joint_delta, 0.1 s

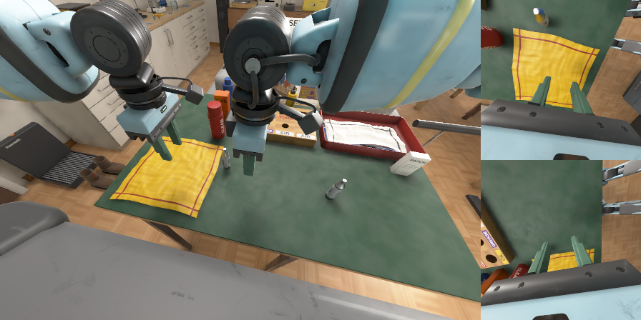R joints 139 8 -95 100 -70 85 0, 409 38 140, 0 -1 -100, -100 -1 0, 41. L joints 135 54 -91 123 105 -95 -20, 410 225 139, -1 0 -100, -100 1 1, 39. Torso joints 380. Base. Head 12 52. Camera 197 16 415, 60 13 -79, 21 -98 0

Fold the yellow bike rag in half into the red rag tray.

R500501500501500500500500 L500499500500500500501500 B504533501
